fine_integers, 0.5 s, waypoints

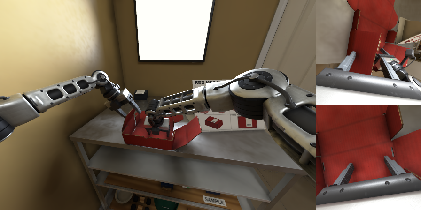R 575 -17 878, 41 -9 -91, -21 -98 0, 89. L 581 111 994, 14 -52 -84, -19 -85 50, 72. Base. Camera 129 -2 1256, 90 -2 -43, -3 -100 0
57523,-1696,87768,30077,-3212,6618,8948,58113,11107,99444,25809,-1951,2477,7228,0,0,0

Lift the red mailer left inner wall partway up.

57539,-1698,86389,30142,-3202,6427,8949,58287,11225,103340,26843,-2210,2702,7215,-3,-2,-2
